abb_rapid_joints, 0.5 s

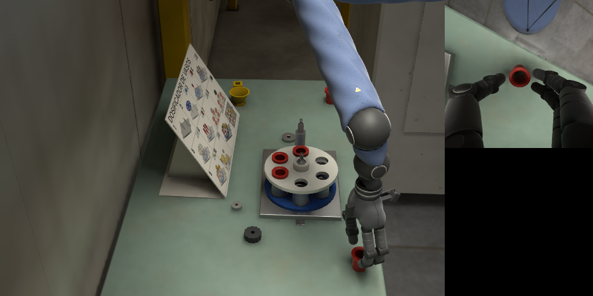R joints 91 1 -115 118 -67 -11 87, 457 140 886, -1 0 -100, -47 88 0, 52, tips 0 -38 176, 15 36 178, -15 37 178. Torso joints 818. Base. Camera 567 1258 2009, 15 -79 -60, -99 -17 -3
MoveAbsJ [90.5,0.8,-115.1,118.2,-67.4,-10.7,87.1], vmax, fine, tool0;
g_MoveTo 52.4;
Set_thumb [0.0,-38.4,176.0];
Set_index [15.2,36.2,177.8];
Set_middle [-15.2,36.9,178.2];
Set_torso [817.5];
Set_base [0.0,0.0,0.0];

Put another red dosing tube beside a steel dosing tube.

MoveAbsJ [89.8,0.7,-115.6,117.8,-67.1,-11.5,86.8], vmax, fine, tool0;
g_MoveTo 50.6;
Set_thumb [0.0,-35.0,176.1];
Set_index [15.2,32.7,177.8];
Set_middle [-15.2,32.6,178.1];
